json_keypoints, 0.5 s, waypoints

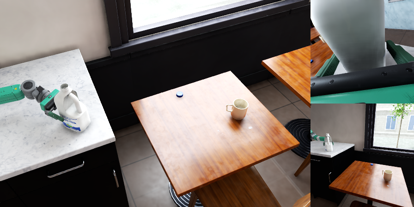R 526 -355 1017, 25 -95 -18, -97 -25 -1, 110. Base. Camera 136 -1254 1969, 51 47 -72, 66 -75 -3
{"arm": {"points": [496.3, -240.3, 1038.2, 588.8, -338.5, 1017.4, 462.9, -370.7, 1016.0]}, "base": [0.0, 0.0, 0.000]}

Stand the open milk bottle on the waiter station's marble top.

{"arm": {"points": [480.2, -170.9, 1064.4, 571.8, -270.0, 1044.1, 445.8, -301.5, 1044.7]}, "base": [0.2, -0.1, 0.000]}
